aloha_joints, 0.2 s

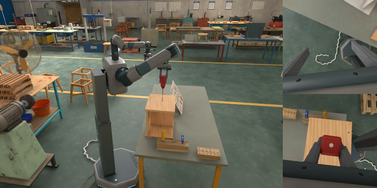R joints 124 21 -117 111 -53 96 20, 452 -168 525, -28 -41 -87, -82 57 0, 42. L joints 111 65 -102 105 -79 95 40, 554 424 488, 0 0 -100, 0 -100 0, 128. Torso joints 889. Base. Camera -354 -1663 1220, 33 84 -44, 93 -37 -1
[1.943, 1.128, -1.780, 1.833, -1.387, 1.651, 0.700, 1.00, 2.166, 0.368, -2.044, 1.934, -0.921, 1.682, 0.348, 0.33, 0.889, 0.000, 0.000, 0.000]

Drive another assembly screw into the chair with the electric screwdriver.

[1.943, 1.128, -1.780, 1.834, -1.387, 1.651, 0.700, 1.00, 2.148, 0.367, -2.051, 1.941, -0.939, 1.665, 0.357, 0.25, 0.889, 0.000, 0.000, 0.001]
